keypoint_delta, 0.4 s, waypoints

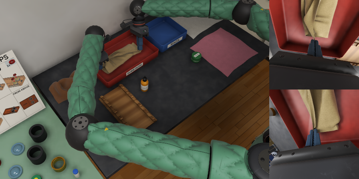R 27 1055 1045, 5 92 -39, -50 36 79, 2. L -174 1049 907, 0 100 0, 63 0 -78, 1. Base. Camera 1091, 0 81 59, 100 0 0

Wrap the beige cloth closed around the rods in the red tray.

R500500500508494490494504512 L500500500508500489490500512 B500500500
